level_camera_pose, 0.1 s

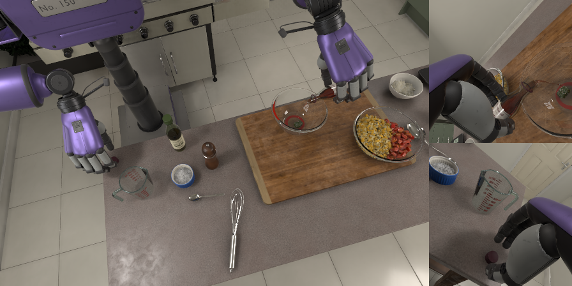R -519 932 457, 0 100 0, 25 0 -97, 56, tips 26 40 218, 37 123 220, 7 123 219, -22 124 213, -48 128 191. L 375 805 627, 23 97 11, -37 -1 93, 45, tips 27 -45 218, 36 -116 219, 7 -117 219, -22 -110 212, -48 -114 191. Camera 990, -8 88 47, 100 9 0
R370733364500600500525500403056t500500500i500500500m500500500r500500500l500500500 L594701407523597511463499593045t500500500i500500500m500500500r500500500l500500500

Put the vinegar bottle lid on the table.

R370725364500600500525500403056m500501500 L594701407523597511463499593029t501473493i500514497m500508497r500501500
